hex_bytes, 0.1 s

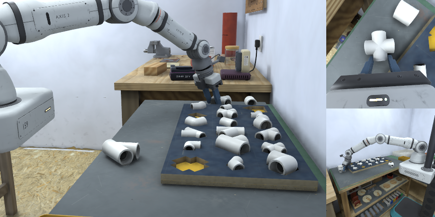R 197 308 1362, 31 93 21, 57 0 -82, 42. Base. Camera 349, 0 24 97, 100 1 0

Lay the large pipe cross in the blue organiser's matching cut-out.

800800800800800800FB7800800800
